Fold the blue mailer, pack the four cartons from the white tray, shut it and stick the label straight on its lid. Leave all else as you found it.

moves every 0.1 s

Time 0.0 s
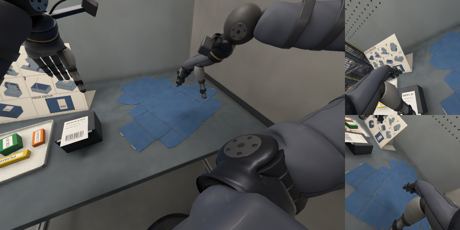C543 R517557349500600500429500570096t515488623i521606624m504606625r487607622l472604602e604508292 L428542335500600500571500430096t515512623i521394624m504394625r487393622l472396602e412541262 E455543

hold
R500499500 L500499500
R500496500e500496500 L500496500e500496500
R500491500e500491500 L500491500e500491500
R500487500e500486500 L500487499e500487500
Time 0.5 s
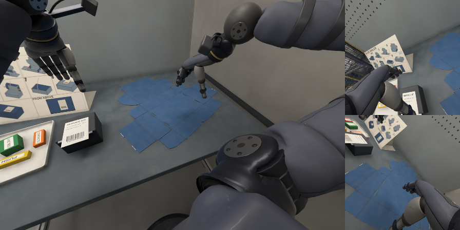C543 R517556349500600500429500570096t515488623i521606624m504606625r487607622l472604602e604508292 L428542335500600500571500430096t515512623i521394624m504394625r487393622l472396602e412541262 E455543

R500483499e500483500 L500484499e500484500
R500480499e500481500 L500480500e500480500
R500477500e500480500 L500477500e501477500
R500475500e500480500 L500475500e502476500
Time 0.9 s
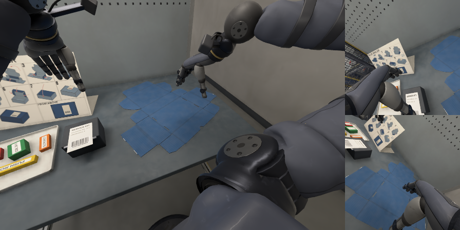C543 R517556349500600500429500570096t515488623i521606624m504606625r487607622l472604602e604508292 L428541335500600500571500430096t515512623i521394624m504394625r487393622l472396602e412540262 E455543

R500478500e500480500 L500477500e501479500
R500479500e500480500 L500479500e500480500
R500481499e500480500 L500481500e500481500
R500481499e500480500 L500481499e499481500
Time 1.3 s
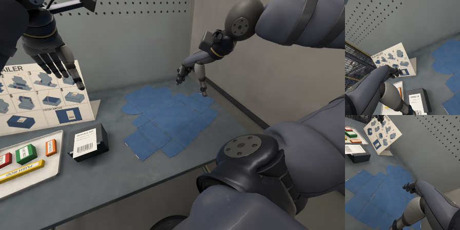C543 R517555349500600500429500570096t515488623i521606624m504606625r487607622l472604602e604508292 L428540335500600500571500430096t515512623i521394624m504394625r487393622l472396602e413540262 E455543

R500480500e500480500 L500480499e500480500
R500480500e500480500 L500480500e500480500
R500480500e500480500 L500480500e500480500
R500480500e500480500 L500480500e500480500
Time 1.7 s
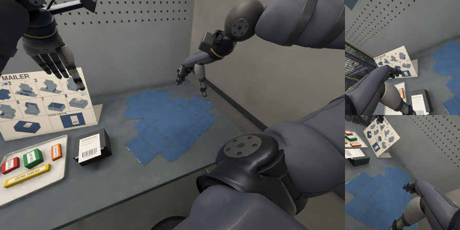C543 R517555349500600500429500570096t515488623i521606624m504606625r487607622l472604602e604508292 L428540335500600500571500430096t515512623i521394624m504394625r487393622l472396602e412540262 E455543

R500479500e500480500 L500479500e500480500
R499480499e500480500 L500480500e500480500
R499481499e500480500 L500481499e499481500
R500480500e500480500 L499480499e500480500
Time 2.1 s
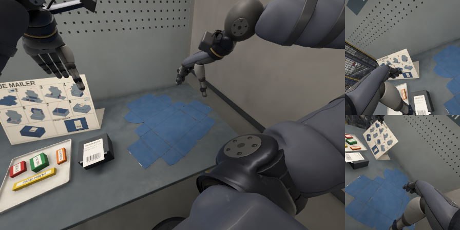C543 R516555349500600500429500570096t515488623i521606624m504606625r487607622l472604602e604508292 L428540335500600500571500430096t515512623i521394624m504394625r487393622l472396602e412540262 E455543

R500480500e500480500 L499480500e500480500
R500481500e500481500 L500481500e500481500
R500482500e500481500 L500482500e500482500
R500481500e500481500 L500481500e500481500
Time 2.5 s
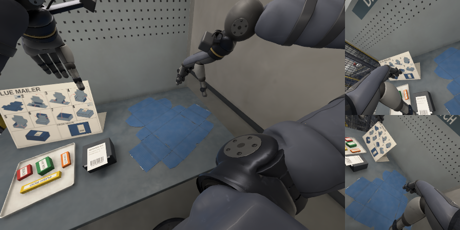C543 R517555349500600500429500570096t515488623i521606624m504606625r487607622l472604602e604508292 L428540335500600500571500430096t515512623i521394624m504394625r487393622l472396602e412540262 E455543

R500481499e500481500 L500481500e500481500
R500481499e500481500 L500481499e500481500
R500481500e500481500 L500481499e500481500
R500481500e500481500 L500481500e500481500
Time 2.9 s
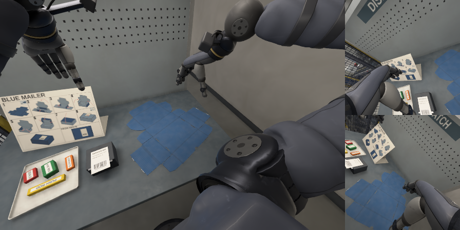C543 R517555349500600500429500570096t515488623i521606624m504606625r487607622l472604602e604508292 L428540335500600500571500430096t515512623i521394624m504394625r487393622l472396602e412540262 E455543

R500480500e500481500 L500480500e500480500
R500480500e500481500 L500480500e500481500
R500481500e500481500 L500481500e500481500
R500481499e500481500 L500481500e500481500
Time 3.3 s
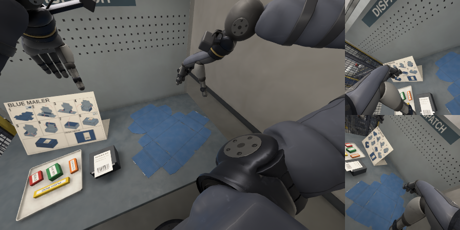C543 R517555349500600500429500570096t515488623i521606624m504606625r487607622l472604602e604508292 L428540335500600500571500430096t515512623i521394624m504394625r487393622l472396602e412540262 E455543

R500481499e500481500 L500481499e500481500
R500483500e500481500 L500484499e499483500
R500488500e500481501 L500488500e498486500
R500492500e500487501 L500492500
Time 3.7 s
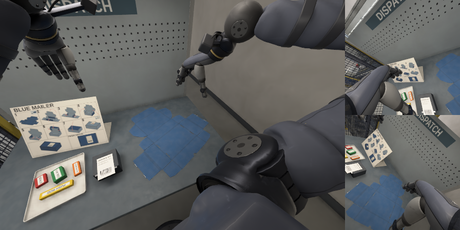C543 R517556349500600500429500570096t515488623i521606624m504606625r487607622l472604602e604508292 L428542335500600500571500430096t515512623i521394624m504394625r487393622l472396602e412541262 E455543

R499496500 L500496500
hold
R500499500
hold
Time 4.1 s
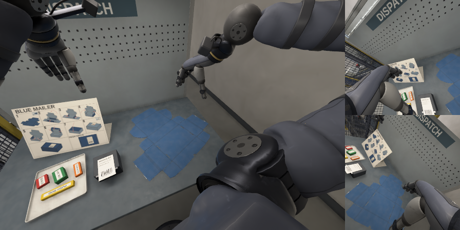C543 R517557349500600500429500570096t515488623i521606624m504606625r487607622l472604602e604508292 L428542335500600500571500430096t515512623i521394624m504394625r487393622l472396602e412541262 E455543

hold
hold
B500500503
B500500509
B500500517
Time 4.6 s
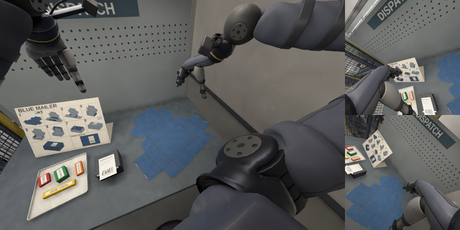C543 R517557349500600500429500570096t515488623i521606624m504606625r487607622l472604602e604508292 L428542335500600500571500430096t515512623i521394624m504394625r487393622l472396602e412541262 E455543

B500500525
R498499499 L498500499 B500500533
B500500541
L498500499 B500500547
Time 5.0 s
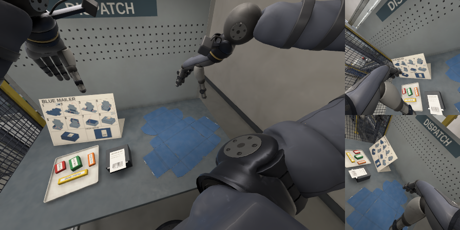C543 R516557349500600500429500570096t515488623i521606624m504606625r487607622l472604602e605508290 L428542335500600500571500430096t515512623i521394624m504394625r487393622l472396602e413541263 E455543

R499500500 B500500553
L499499499 B500500559
B500500565
R499499499 B500500569
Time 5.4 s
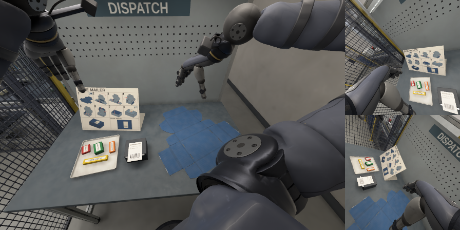C543 R516557349500600500429500570096t515488623i521606624m504606625r487607622l472604602e606508290 L427542335500600500571500430096t515512623i521394624m504394625r487393622l472396602e413541264 E455543

B500500573
L499500499 B500500576
B500500578
B500500580
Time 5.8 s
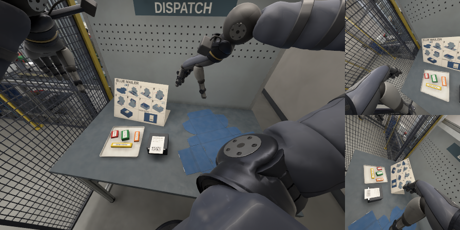C543 R516557349500600500429500570096t515488623i521606624m504606625r487607622l472604602e606508289 L427542335500600500571500430096t515512623i521394624m504394625r487393622l472396602e413541264 E455543

B500500581
B500500582
R499500499 B500500581
B500500579
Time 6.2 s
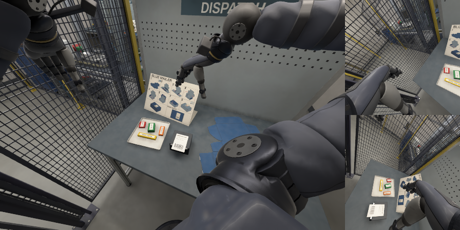C543 R516557349500600500429500570096t515488623i521606624m504606625r487607622l472604602e606508290 L427542335500600500571500430096t515512623i521394624m504394625r487393622l472396602e413541264 E455543

B500500577
B500500574
B500500570
B500500565
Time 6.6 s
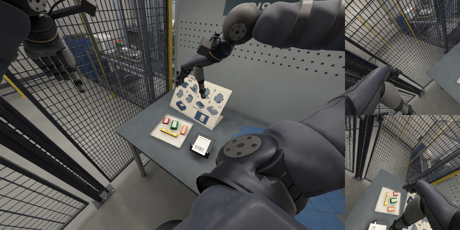C543 R516557349500600500429500570096t515488623i521606624m504606625r487607622l472604602e606507290 L427542335500600500571500430096t515512623i521394624m504394625r487393622l472396602e413541264 E455543

R501499500 B500500559
B500500554
B500500548
R501500499 B500500541
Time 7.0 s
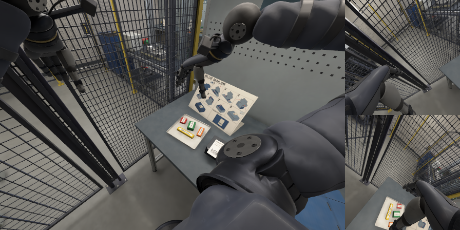C543 R516556349500600500429500570096t515488623i521606624m504606625r487607622l472604602e605508291 L427542335500600500571500430096t515512623i521394624m504394625r487393622l472396602e412541263 E455543

B500500533
L502499500 B500500526
R501500500 B500500518
R502500500 B500500510
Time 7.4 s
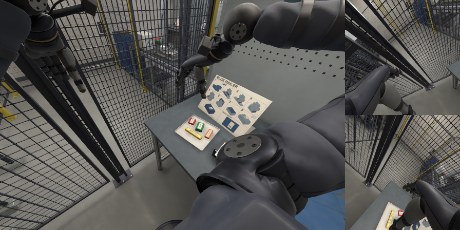C543 R516557349500600500429500570096t515488623i521606624m504606625r487607622l472604602e604508292 L428542335500600500571500430096t515512623i521394624m504394625r487393622l472396602e412541262 E455543

L501500501
hold
hold
hold
hold
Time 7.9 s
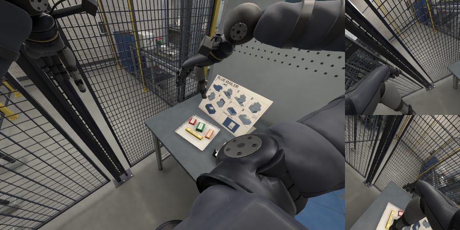C543 R517557349500600500429500570096t515488623i521606624m504606625r487607622l472604602e604508292 L428542335500600500571500430096t515512623i521394624m504394625r487393622l472396602e412541262 E455543

hold
B496500500
B487500501
B477500501
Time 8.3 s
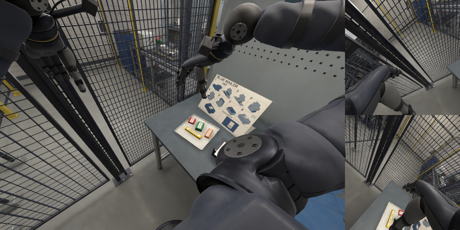C543 R517557348500600500429501570096t515488623i521606624m504606625r487607622l472604602e604508292 L428543335500600500571499430096t515512623i521394624m504394625r487393622l472396602e412541261 E455543

B467500501
B457500501
B449500502
B444500502
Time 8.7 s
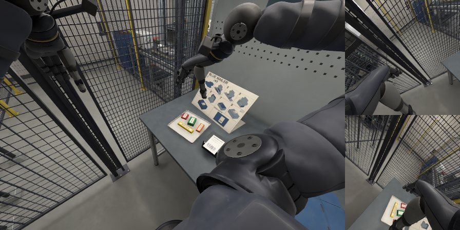C543 R517557349500600500429500570096t515488623i521606624m504606625r487607622l472604602e602508294 L428542335500600500571500430096t515512623i521394624m504394625r487393622l472396602e410541264 E455543

B439500502
B435500502
B434500502
B434500503
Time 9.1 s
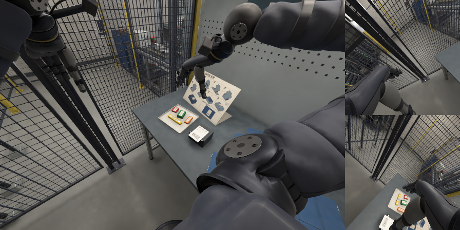C543 R517557349500600500429500570096t515488623i521606624m504606625r487607622l472604602e601508295 L428542335500600500571500430096t515512623i521394624m504394625r487393622l472396602e409541264 E455543

B436500503
B440500502
B446500502
B453500502
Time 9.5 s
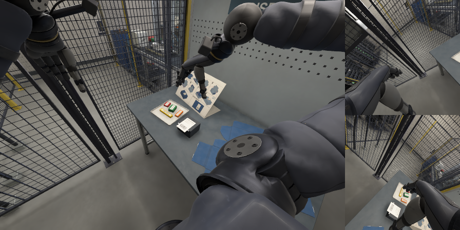C543 R516556349500600500429500570096t515488623i521606624m504606625r487607622l472604602e602508295 L428542335500600500571500430096t515512623i521394624m504394625r487393622l472396602e410541264 E455543

B460500501
B469500500
B480500500
B491500500
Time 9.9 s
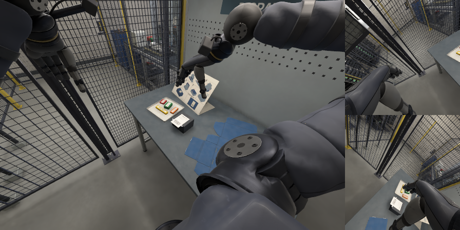C543 R516556349500600500429499570096t515488623i521606624m504606625r487607622l472604602e603508294 L428542335500600500571501430096t515512623i521394624m504394625r487393622l472396602e411541263 E455543

hold
B501500498
B501500495
B500500492
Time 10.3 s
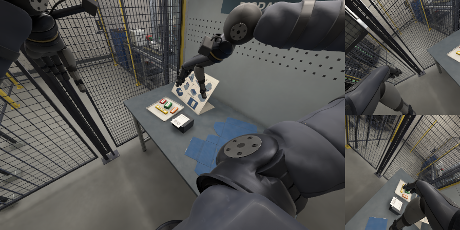C543 R517557349500600500429500570096t515488623i521606624m504606625r487607622l472604602e605508292 L428542335500600500571500430096t515512623i521394624m504394625r487393622l472396602e413541261 E455543

B500500490
B500500489
B500500488
B500500486
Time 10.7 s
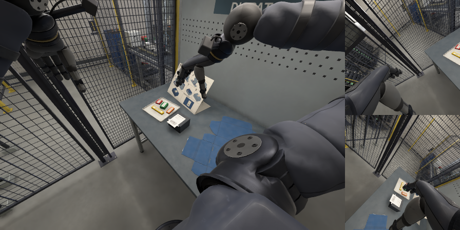C543 R517557349500600500429500570096t515488623i521606624m504606625r487607622l472604602e603508293 L428542335500600500571500430096t515512623i521394624m504394625r487393622l472396602e412541261 E455543

B500500485
B500500484
B500500484
B500500483
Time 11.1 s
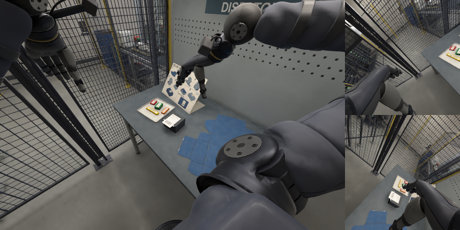C543 R517557349500600500429500570096t515488623i521606624m504606625r487607622l472604602e603508293 L428542335500600500571500430096t515512623i521394624m504394625r487393622l472396602e412541261 E455543

B500500483
B500500484
B500500484
B500500484
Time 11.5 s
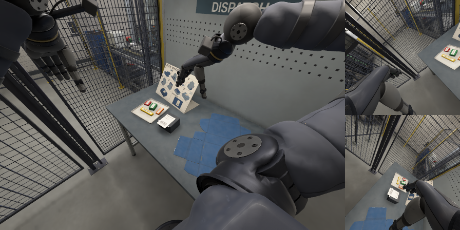C543 R517557349500600500429500570096t515488623i521606624m504606625r487607622l472604602e604508293 L428542335500600500571500430096t515512623i521394624m504394625r487393622l472396602e412541261 E455543

B500500485
B500500487
B500500488
B500500489
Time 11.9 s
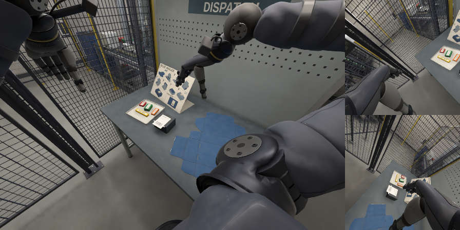C543 R517557349500600500429500570096t515488623i521606624m504606625r487607622l472604602e604508293 L428542335500600500571500430096t515512623i521394624m504394625r487393622l472396602e412541261 E455543

B500500491
B500500494
B500500496
B500500497
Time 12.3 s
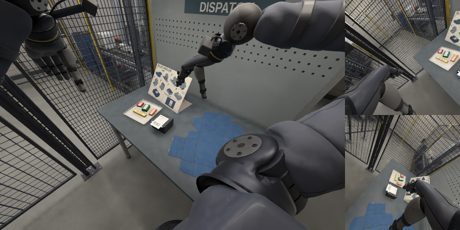C543 R517557349500600500429500570096t515488623i521606624m504606625r487607622l472604602e604508292 L428542335500600500571500430096t515512623i521394624m504394625r487393622l472396602e412541262 E455543

hold
hold
hold
hold
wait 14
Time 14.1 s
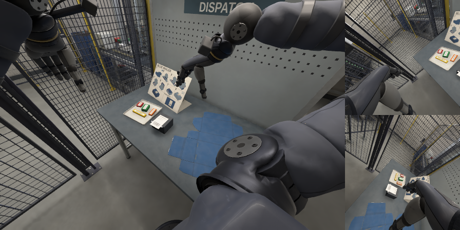C543 R517557349500600500429500570096t515488623i521606624m504606625r487607622l472604602e604508292 L428542335500600500571500430096t515512623i521394624m504394625r487393622l472396602e412541262 E455543

B503500500
B514500500
B525500500
B528500500
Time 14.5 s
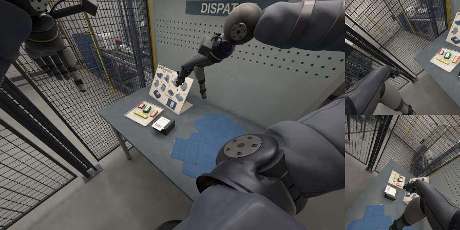C543 R516556349500600500429499570096t515488623i521606624m504606625r487607622l472604602e604508292 L428541335500600500571501430096t515512623i521394624m504394625r487393622l472396602e412541262 E455543

B519500500
hold
B500500498
B499500496
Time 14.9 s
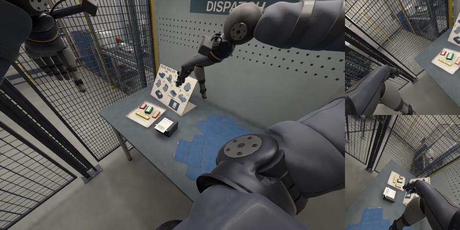C543 R517557348500600500429500570096t515488623i521606624m504606625r487607622l472604602e604508292 L428542335500600500571500430096t515512623i521394624m504394625r487393622l472396602e413541261 E455543

B499500493
B500500492
B500500490
B500500489
